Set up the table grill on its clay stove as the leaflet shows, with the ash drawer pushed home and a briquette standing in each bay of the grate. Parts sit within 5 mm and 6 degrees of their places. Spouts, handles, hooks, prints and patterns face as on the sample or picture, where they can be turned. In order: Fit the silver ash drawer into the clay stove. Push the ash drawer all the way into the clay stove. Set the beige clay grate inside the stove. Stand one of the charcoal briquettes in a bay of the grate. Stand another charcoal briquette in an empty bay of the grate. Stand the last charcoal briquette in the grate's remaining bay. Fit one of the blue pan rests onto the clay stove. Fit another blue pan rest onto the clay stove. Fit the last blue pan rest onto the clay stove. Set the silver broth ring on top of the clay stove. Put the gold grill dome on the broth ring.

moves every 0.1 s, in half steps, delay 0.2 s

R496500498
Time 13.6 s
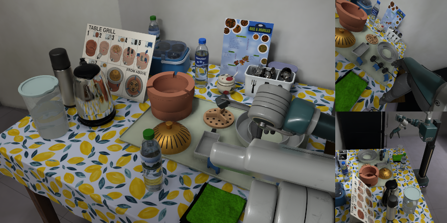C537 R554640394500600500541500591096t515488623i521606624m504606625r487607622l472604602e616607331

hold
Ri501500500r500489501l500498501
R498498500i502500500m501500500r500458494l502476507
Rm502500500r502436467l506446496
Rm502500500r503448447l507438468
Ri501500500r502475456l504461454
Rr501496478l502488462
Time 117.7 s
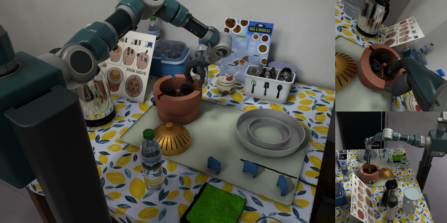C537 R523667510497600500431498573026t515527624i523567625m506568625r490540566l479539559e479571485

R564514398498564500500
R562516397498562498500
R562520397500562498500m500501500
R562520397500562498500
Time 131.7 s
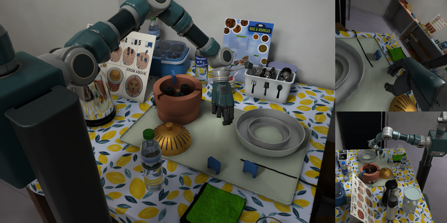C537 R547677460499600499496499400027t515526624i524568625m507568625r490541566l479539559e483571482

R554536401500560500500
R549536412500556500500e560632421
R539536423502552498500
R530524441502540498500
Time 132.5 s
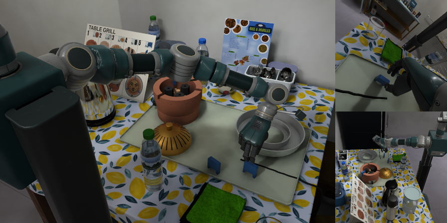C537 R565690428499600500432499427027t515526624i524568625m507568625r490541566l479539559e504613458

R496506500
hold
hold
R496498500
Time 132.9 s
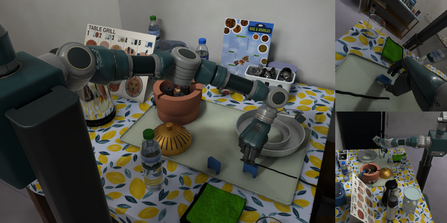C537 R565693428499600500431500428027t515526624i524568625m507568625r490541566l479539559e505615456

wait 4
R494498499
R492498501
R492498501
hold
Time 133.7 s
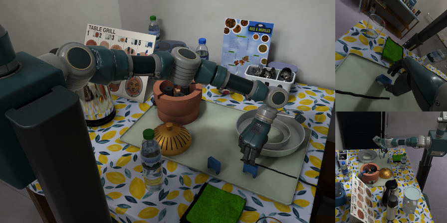C537 R565693428499600500431500428027t515526624i524568625m507568625r490541566l479539559e505615456

R494498499
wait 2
R494504497
R492510497500502500500
R490520495
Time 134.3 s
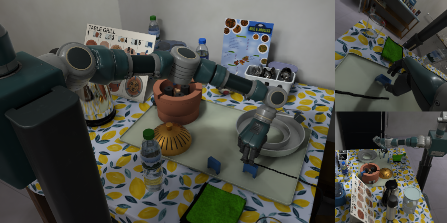C537 R565693428499600500431500428027t515526624i524568625m507568625r490541566l479539559e505614457

R492528495t500502500i499499500m500497500
R494524497t500505500i499496500m500495500
R494516497m500495500
Rt500505500i500496500m500495500
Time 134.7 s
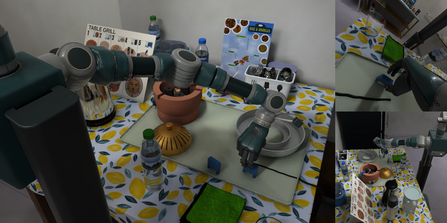C537 R564697428499600500430500428027t515526624i524568625m507567625r490541566l479539559e505617455

Rt500504500i500496500m500495500
R496498500t500504500i500496500m500495500
R496498500t500504500i500496500m500494500
Rt499500500i500496500m499499500
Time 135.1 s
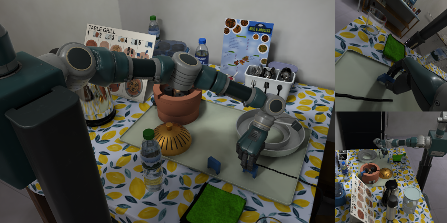C537 R564700427499600500430500428015t515532624i523563625m507561626r490541566l479539559e505618454

Ri500496500
Rt500502499i500499500m500498499
R496492500t501509498i500499499m500494498
R494484501500502500500t502516495i499496498m500491496r500500497l500500497
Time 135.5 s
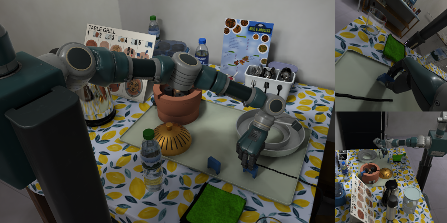C537 R564700427499600500430500428012t515532625i524559626m506559626r490541566l479539559e505618453

R485468509500508500500t502520493i499493497m499490495l501500497
R474454522500516500500r500500497
R456444540500528500500t501517494i499492497r500500497l501501498
R441440553500536500500l501501498
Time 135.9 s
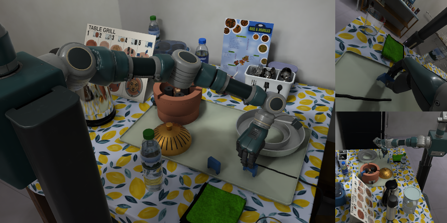C537 R563696428499600500429500430009t516534624i523559625m507557626r490541564l479539557e505616456

R429442566500542500500r500500497l500500498
R423446573500546500500r500500497l500500498
R421448575500546500500
R420452577500546502500t500517494r500501497l500501498
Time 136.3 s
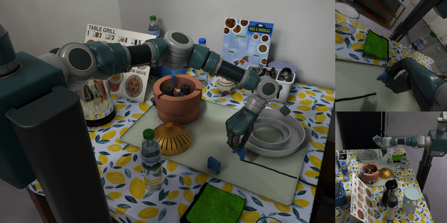C537 R552685439500600501413500450009t516534624i524559625m506557626r490540561l479540555e499604469

R420454577500546502500
R418454579500544502500
R418454579500544500500r500501499l500501499
R418456579500546500500e456418518
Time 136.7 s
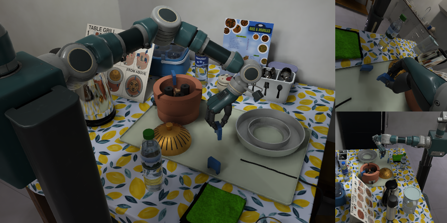C537 R535674456500600501402500483009t516534624i524559625m506557626r490541558l478541552e490588480

R418456577500546502500e455420512
R418456577500544502500r500501499
R418462579500544500500
R418466581502546500500
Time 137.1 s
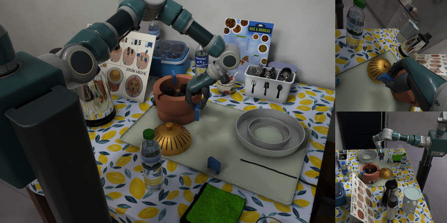C537 R518665473500600500401500517009t516534624i524559625m506557626r490542557l478542551e479570484

R418476581502548500500
R418484581500548502500e444452501
R425496573500546502500e452466501
R436504562502542500500e462476498
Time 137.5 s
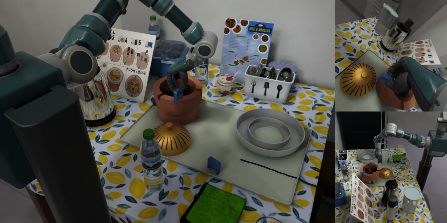C537 R501658491500600500413500549009t516534624i524559625m506557626r490543556l478542551e466554485

R454508544502532500500
R471508527502520500500
R489510511502510500500
R498512502
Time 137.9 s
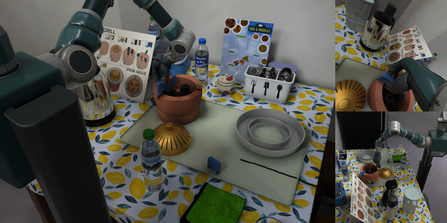C537 R487659505500600500432500573009t516534624i524559625m506557626r490543556l478542551e456547484

R500512496
hold
R498500498
hold
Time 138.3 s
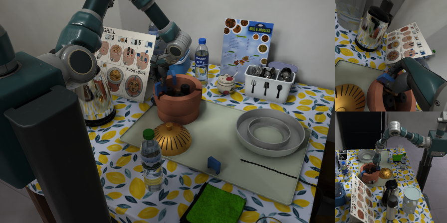C537 R485662507500600500435500576009t516534624i524559625m506557626r490543556l478542551e457548485

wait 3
R500498496
hold
R503500494
R505500494
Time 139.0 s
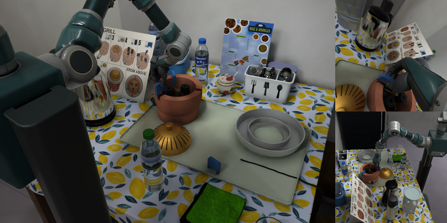C537 R485662507500600500435499576009t516534624i524559625m506557626r490543556l478542551e457548485

hold
hold
hold
R498500498500498500500
R498504498502494500500
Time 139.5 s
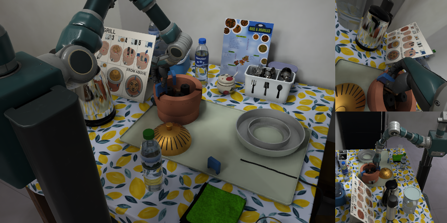C537 R486662507500600500435499576009t516534624i524559625m506557626r490543556l478542551e458548485

R500508498502492500500
R500512500502492500500
R498518500
R498520498
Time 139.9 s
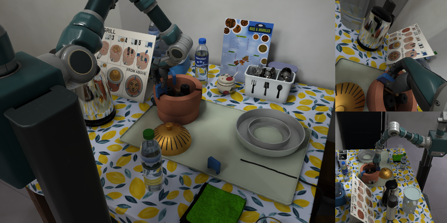C537 R486664507499600501432499573009t516534624i524559625m506557626r490543556l478542551e459549485

R500520496
R500520496
R498520496
R500518498t500513496i499494498m500493497
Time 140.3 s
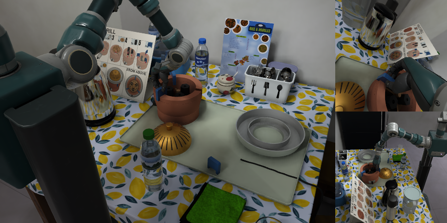C537 R486668507499600502431498572009t516534624i524559625m506557626r490543556l478542551e462552485

R500512498t500504499i499498499m500498499
R500508498t500499500i500501500m500501500
Rt500499500
Rt500498500i500502500m500502500
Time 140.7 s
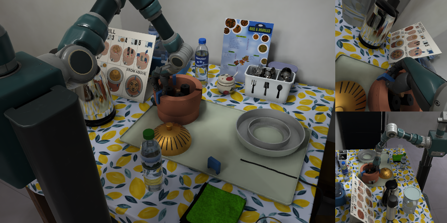C537 R486672507499600502431498572010t516534624i524559625m507558626r490543556l478542551e464554486

Rt500498500i500503500m500502500
Rt500495500i500506500m500507500r500499501l500499501
Rr500499504l500498504
Rt499495500i500502501l500499503
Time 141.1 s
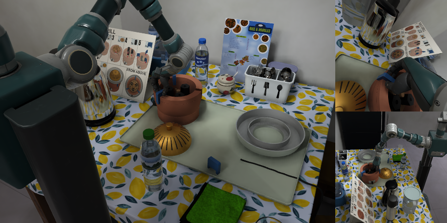C537 R486672507499600502431498572015t516532624i524562625m507560626r490543556l478542551e464555486

Rt499496500r500499507l501498503
R498494496l501499504
R498486496t500499500r500499505l501499504e492500503
R500474498t500501500
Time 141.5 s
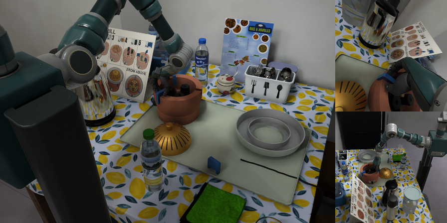C537 R486672507499600502431498572024t515527624i524565626m507566626r490541562l478539555e464555486

R500466496500502500500t500499500i500503500m500502500l500500502
R508464483500510500500t500499500
R519466468500522500500
R535480445500536500500
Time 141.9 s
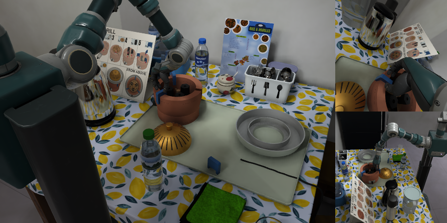C537 R486667507499600502432498573026t515526624i524566626m507567626r490540566l479539559e461552486

R547498426500548500500e520510498
R556516413500554500500e534528503
R563526406498556500500e548540503
R564532402498556500500e554550501
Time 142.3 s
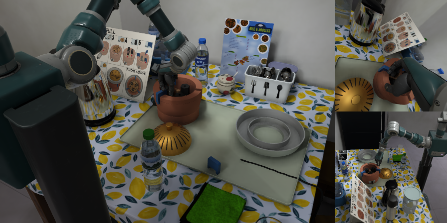C537 R494664494500600502456498590028t515525624i524568626m507568626r490540566l479539559e462550484

R562534401500556500500
R562536401500556500500
R562536401498554500500
R561536403498554500500
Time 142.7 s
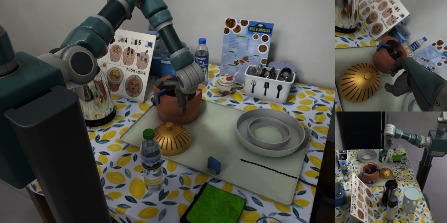C537 R508671473500600501498499600028t515525624i524568626m507568626r490540566l479539559e473560484

R561538405500556500500
R559540405500556500500
R557544409498556500500
R550544418498552500500
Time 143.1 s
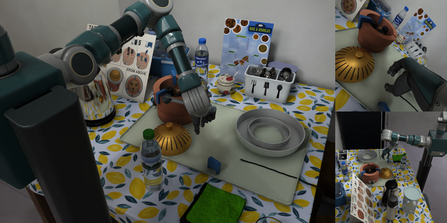C537 R522679452499600500538500592028t515525624i524568626m507568626r490540566l479539559e485577482

R543540432500546500500
R529530452500534498500
R517520471498522498500
R505516488
